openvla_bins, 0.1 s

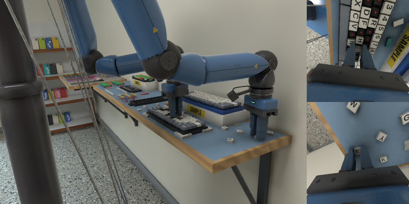R 333 102 715, 5 96 26, -24 -24 94, 17. L 88 44 885, 6 96 27, 89 -17 43, 17. Base. Camera 319, -6 -96 -26

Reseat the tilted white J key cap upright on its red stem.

128 128 128 128 128 128 36 127 126 129 127 128 128 39 128 128 128
